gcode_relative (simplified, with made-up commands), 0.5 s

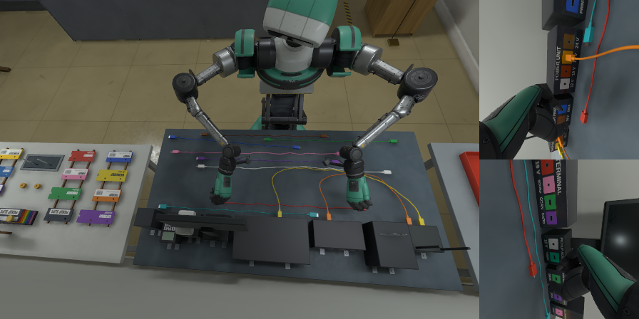R 668 -311 76, 25 -65 -72, 93 36 0, 14, tips 15 26 124, 15 67 125, 6 43 74, -10 41 66, -21 39 60. L 662 273 77, 23 65 -73, -94 34 0, 15, tips 15 -26 124, 15 -68 125, 6 -43 74, -10 -40 66, -21 -39 60. Base. Camera 879 -118 939, -41 -11 -91, -7 99 -8

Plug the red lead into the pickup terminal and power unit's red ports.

T1 G91 G1 X0.1 Y1.7 Z-5.4 A0.0 B-0.2 C-16.5 S14.2
T2 G91 G1 X2.3 Y14.9 Z-5.6 A0.2 B-0.1 C16.9 S14.6
